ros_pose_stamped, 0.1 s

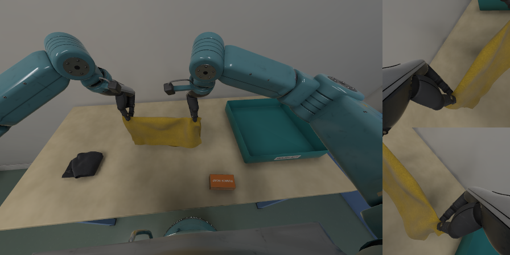R 463 -43 1018, -26 -4 -97, 96 10 -26, 0, tips 15 38 124, 16 53 126, 7 45 63. L 490 187 1018, -25 8 -97, -92 28 26, 0, tips 15 -36 125, 16 -52 126, 7 -45 63. Base. Head -5 51. Camera 149 -6 1344, 63 -5 -77, -8 -100 0
right_pose: {position: {x: 0.4628, y: -0.0428, z: 1.0185}, orientation: {x: -0.664, y: -0.736, z: 0.103, w: 0.083}}
right_gripper: {position: 0.0000}
right_thumb: {thumb_x: 0.0148, thumb_y: 0.0381, thumb_z: 0.1237}
right_index: {index_x: 0.0163, index_y: 0.0534, index_z: 0.1260}
right_middle: {middle_x: 0.0066, middle_y: 0.0452, middle_z: 0.0627}
left_pose: {position: {x: 0.4902, y: 0.1867, z: 1.0181}, orientation: {x: 0.589, y: -0.798, z: -0.106, w: 0.078}}
left_gripper: {position: 0.0000}
left_thumb: {thumb_x: 0.0147, thumb_y: -0.0365, thumb_z: 0.1248}
left_index: {index_x: 0.0165, index_y: -0.0521, index_z: 0.1258}
left_middle: {middle_x: 0.0065, middle_y: -0.0449, middle_z: 0.0629}
base: {forward: 0.0000, left: 0.0000, turn_left: 0.000}
head: {pan: -0.085, tilt: 0.883}

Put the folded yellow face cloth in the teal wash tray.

right_pose: {position: {x: 0.4505, y: -0.0835, z: 1.0369}, orientation: {x: -0.651, y: -0.741, z: 0.127, w: 0.102}}
right_thumb: {thumb_x: 0.0196, thumb_y: 0.0709, thumb_z: 0.1064}
right_index: {index_x: 0.0241, index_y: 0.0167, index_z: 0.1040}
right_middle: {middle_x: 0.0066, middle_y: 0.0452, middle_z: 0.0626}
left_pose: {position: {x: 0.4727, y: 0.1461, z: 1.0371}, orientation: {x: 0.593, y: -0.789, z: -0.128, w: 0.099}}
left_thumb: {thumb_x: 0.0195, thumb_y: -0.0729, thumb_z: 0.1062}
left_index: {index_x: 0.0242, index_y: -0.0157, index_z: 0.1042}
left_middle: {middle_x: 0.0066, middle_y: -0.0449, middle_z: 0.0628}
base: {forward: 0.0000, left: 0.0001, turn_left: 0.000}
